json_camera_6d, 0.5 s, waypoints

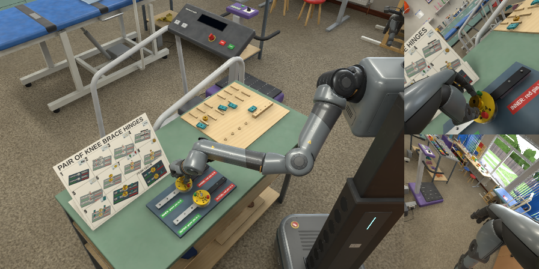R 821 -428 1400, 0 72 69, 34 -65 68, 96, tips 17 -13 122, 29 106 123, 6 107 125, -18 107 121. L -81 183 1328, 0 73 68, 66 52 -55, 11, tips 15 -27 123, 25 -64 124, 6 -44 65, -13 -41 57. Base. Camera 1142, 0 -72 -70
{"right": {"position": [0.821, -0.428, 1.400], "rotation": [-0.942, -0.231, 0.243, 0.335, -0.655, 0.677], "gripper": 0.096, "thumb": [0.017, -0.013, 0.122], "index": [0.029, 0.106, 0.123], "middle": [0.006, 0.107, 0.125], "ring": [-0.018, 0.107, 0.121]}, "left": {"position": [-0.081, 0.183, 1.328], "rotation": [0.751, -0.450, 0.484, 0.661, 0.516, -0.545], "gripper": 0.011, "thumb": [0.015, -0.027, 0.123], "index": [0.025, -0.064, 0.124], "middle": [0.006, -0.044, 0.065], "ring": [-0.013, -0.041, 0.057]}, "base": [0.000, 0.000, 0.000]}

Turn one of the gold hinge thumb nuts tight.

{"right": {"position": [0.819, -0.429, 1.401], "rotation": [-0.942, -0.230, 0.245, 0.335, -0.655, 0.677], "gripper": 0.096, "thumb": [0.017, -0.013, 0.122], "index": [0.029, 0.106, 0.124], "middle": [0.006, 0.107, 0.125], "ring": [-0.018, 0.107, 0.121]}, "left": {"position": [-0.081, 0.182, 1.334], "rotation": [0.997, 0.050, -0.056, -0.075, 0.687, -0.722], "gripper": 0.000, "thumb": [0.019, -0.045, 0.118], "index": [0.024, -0.047, 0.119], "middle": [0.006, -0.045, 0.064], "ring": [-0.013, -0.041, 0.057]}, "base": [0.000, 0.000, 0.000]}
